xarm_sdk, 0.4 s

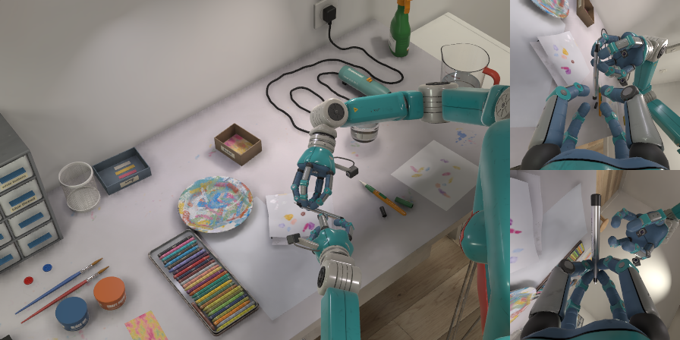R 473 -177 132, 15 90 -41, 31 35 88, 10, tips 0 -11 122, 13 0 122, 0 13 122, -11 0 122. L 424 -117 130, 16 -91 -38, 40 -30 87, 26, tips 0 20 123, 19 0 123, 0 -19 123, -19 0 123. Camera 362 917 1403, 14 -68 -72, -99 -14 -6
right.set_servo_cartesian([473.4, -177.1, 132.0, 115.0, -13.4, 164.7])
right.set_gripper_position(67)
right.move_thumb(0.0, -10.8, 122.4)
right.move_index(12.6, 0.0, 122.1)
right.move_middle(0.0, 12.6, 121.9)
right.move_ring(-11.0, 0.0, 121.7)
left.set_servo_cartesian([423.5, -117.5, 130.2, 113.9, 18.5, 17.9])
left.set_gripper_position(174)
left.move_thumb(0.0, 19.9, 123.5)
left.move_index(19.4, 0.0, 123.2)
left.move_middle(0.0, -19.4, 123.2)
left.move_ring(-19.4, 0.0, 123.2)

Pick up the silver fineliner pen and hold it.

right.set_servo_cartesian([477.5, -173.8, 134.6, 112.4, -17.6, 163.1])
right.set_gripper_position(0)
right.move_thumb(0.0, 4.2, 113.3)
right.move_index(-7.9, 0.0, 109.6)
right.move_middle(2.0, -7.4, 109.9)
right.move_ring(7.1, 0.0, 110.7)
left.set_servo_cartesian([426.5, -138.0, 121.6, 113.9, 18.6, 18.1])
left.set_gripper_position(177)
left.move_thumb(0.0, 19.8, 123.6)
left.move_index(20.0, 0.0, 123.5)
left.move_middle(0.0, -20.0, 123.5)
left.move_ring(-20.0, 0.0, 123.5)
